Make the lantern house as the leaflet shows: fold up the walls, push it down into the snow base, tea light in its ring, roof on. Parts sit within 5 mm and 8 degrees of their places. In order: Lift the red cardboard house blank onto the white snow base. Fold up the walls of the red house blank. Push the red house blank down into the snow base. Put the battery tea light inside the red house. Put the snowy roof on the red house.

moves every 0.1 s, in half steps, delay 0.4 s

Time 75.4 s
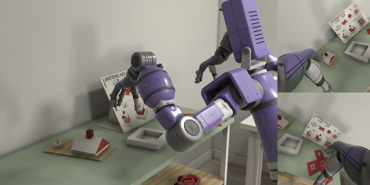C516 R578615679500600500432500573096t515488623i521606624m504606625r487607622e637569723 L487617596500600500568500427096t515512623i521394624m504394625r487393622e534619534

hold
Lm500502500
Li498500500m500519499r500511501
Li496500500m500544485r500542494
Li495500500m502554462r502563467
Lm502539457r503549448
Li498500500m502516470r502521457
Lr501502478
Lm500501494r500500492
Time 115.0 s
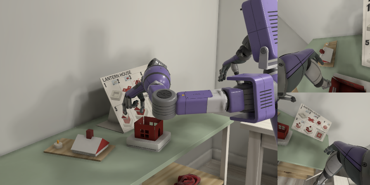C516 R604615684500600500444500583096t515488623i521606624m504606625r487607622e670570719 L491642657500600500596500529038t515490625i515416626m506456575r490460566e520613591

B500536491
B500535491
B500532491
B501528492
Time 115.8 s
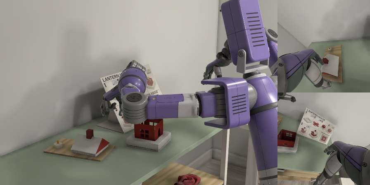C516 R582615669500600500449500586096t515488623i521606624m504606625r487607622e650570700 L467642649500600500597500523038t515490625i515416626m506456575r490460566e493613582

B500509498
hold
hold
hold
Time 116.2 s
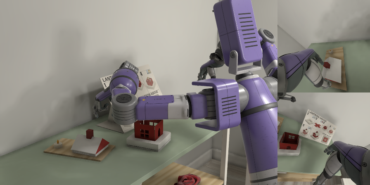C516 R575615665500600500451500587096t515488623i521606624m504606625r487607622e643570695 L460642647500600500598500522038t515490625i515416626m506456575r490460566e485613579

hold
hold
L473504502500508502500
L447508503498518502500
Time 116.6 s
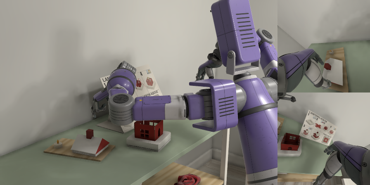C516 R574615664500600500451500587096t515488623i521606624m504606625r487607622e642570694 L458642646500600500598500521038t515490625i515416626m506456575r490460566e483613579

L422514503497526504500
L408516505497532504500
L400516506497534504500
L400514506497534506500
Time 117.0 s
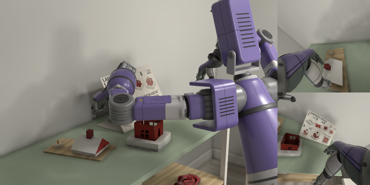C516 R574615665500600500451500587096t515488623i521606624m504606625r487607622e642570694 L457642647499600500598501519038t515490625i515416626m506456575r490460566e483613578

L400516506499534506500
L400518506499534506500
L402520506499534506500e500500524
L406526505497532506500e502502535
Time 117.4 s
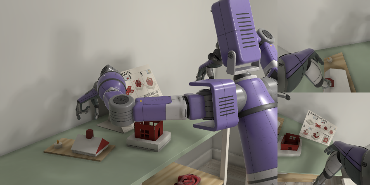C516 R574615665500600500451500587096t515488623i521606624m504606625r487607622e642570694 L441645648498600497600502501038t515490625i515416626m506456575r490460566e483613576

L426544504499526506500e500510535
L453564504499516504500e504520527
L475568502499508504500e504522513
L491558503
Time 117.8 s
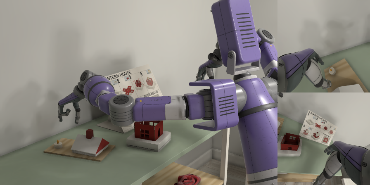C516 R574615665500600500451500587096t515488623i521606624m504606625r487607622e642570694 L417649649494600496596505474038t515490625i515416626m506456575r490460566e483614580

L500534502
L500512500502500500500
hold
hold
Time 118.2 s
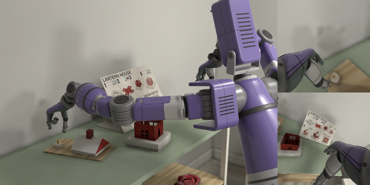C516 R574615665500600500451500587096t515488623i521606624m504606625r487607622e642570694 L406660649492600496592506461038t515490625i515416626m506456575r490460566e483617586

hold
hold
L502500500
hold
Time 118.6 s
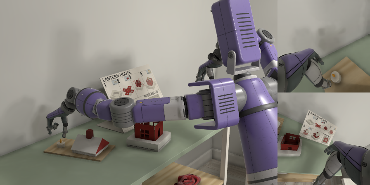C516 R574615665500600500451500587096t515488623i521606624m504606625r487607622e642570694 L406665649491600497592507461038t515490625i515416626m506456575r490460566e484619586

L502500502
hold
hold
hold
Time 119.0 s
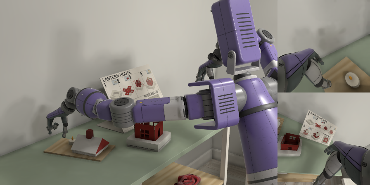C516 R574615665500600500451500587096t515488623i521606624m504606625r487607622e642570694 L406665649491600497592507461038t515490625i515416626m506456575r490460566e484619586

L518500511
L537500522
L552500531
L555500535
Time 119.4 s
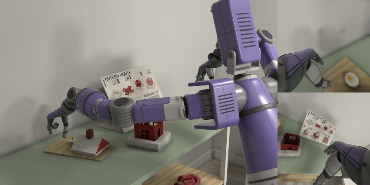C516 R574615665500600500451500587096t515488623i521606624m504606625r487607622e642570694 L406665650491600497592507461038t515490625i515416626m506456575r490460566e484619586

L551500533
L540500525
L522500514
hold
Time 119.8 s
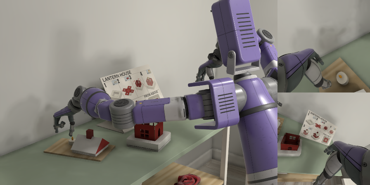C516 R574615665500600500451500587096t515488623i521606624m504606625r487607622e642570694 L414665655491600497592507461038t515490625i515416626m506456575r490460566e484619584

hold
L500500500
hold
hold
